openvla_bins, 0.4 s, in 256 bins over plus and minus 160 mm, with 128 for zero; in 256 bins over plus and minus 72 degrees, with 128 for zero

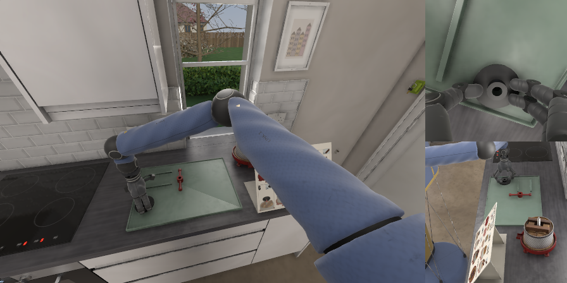R -344 311 772, 1 83 55, 52 47 -72, 45, tips 0 -35 158, 15 33 160, -15 33 160. Base. Camera 1626, 0 -81 -58

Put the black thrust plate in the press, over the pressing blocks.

128 128 128 128 128 128 55 128 134 128 128 124 128 128 124 128 128 128 128
